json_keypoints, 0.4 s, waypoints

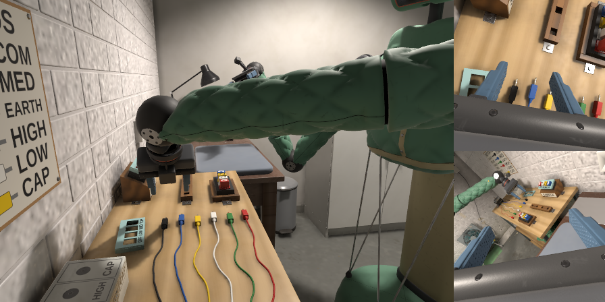R 583 -422 301, 64 73 -23, 63 -68 -38, 110. L 921 138 81, -4 -58 -81, -100 7 0, 63. Base. Camera 947 765 320, -24 -94 -25, -97 26 -2
{"right": {"points": [506.0, -509.2, 328.5, 542.0, -377.6, 325.2, 624.3, -465.6, 276.2]}, "left": {"points": [925.8, 208.0, 179.0, 879.3, 141.2, 81.6, 961.7, 135.4, 81.3]}, "base": [0.0, 0.0, 0.000]}

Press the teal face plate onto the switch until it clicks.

{"right": {"points": [506.7, -509.6, 327.9, 542.7, -378.0, 324.7, 624.9, -465.9, 275.7]}, "left": {"points": [1008.6, 256.3, 144.0, 965.9, 187.6, 46.2, 1048.5, 185.6, 46.4]}}
